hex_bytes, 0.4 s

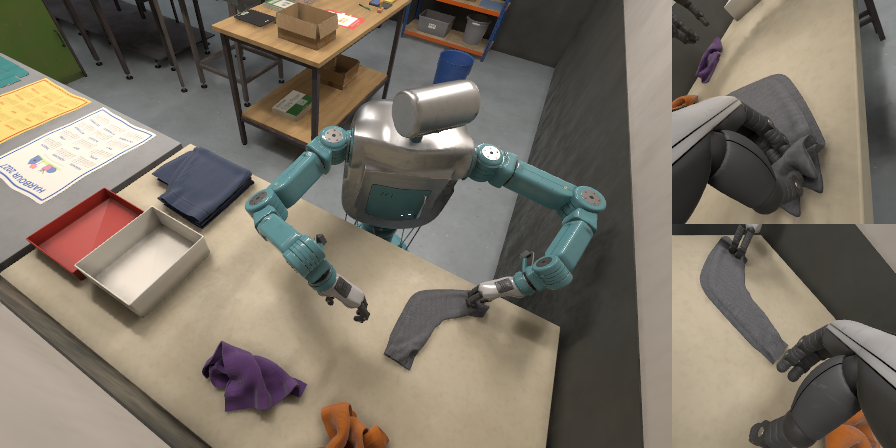R 77 753 321, 0 100 0, 92 0 -40, 60, tips 15 9 125, 21 84 126, 4 84 125. L 500 868 403, -2 100 0, 99 2 13, 17, tips 16 -36 120, 21 -65 123, 4 -71 123. Base. Camera 1684, 6 79 61, 100 -7 0

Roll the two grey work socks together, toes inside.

8008008008008008005FD8008008008008008008008008008037C6811800800800FFF7E687F8528037E382580082C80C800800800
